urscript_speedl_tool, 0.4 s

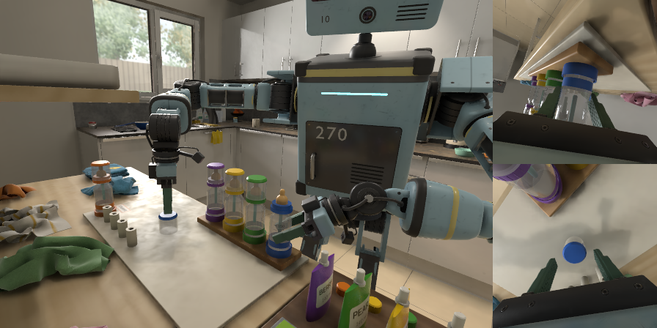R -206 289 661, -1 100 0, 26 0 -96, 69. L 89 305 552, -84 51 17, -21 -1 -98, 50. Base. Camera 380, 1 25 97, 100 -3 0

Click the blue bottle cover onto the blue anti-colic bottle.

speedl(in_tool([-0.004, -0.005, 0.006, 0.00, 0.01, -0.01]), a=5) # right
rq_move(94) # right
speedl(in_tool([0.000, 0.000, 0.000, 0.00, 0.00, 0.00]), a=5) # left
rq_move(162) # left
set_base([0.000, 0.000, 0.000])
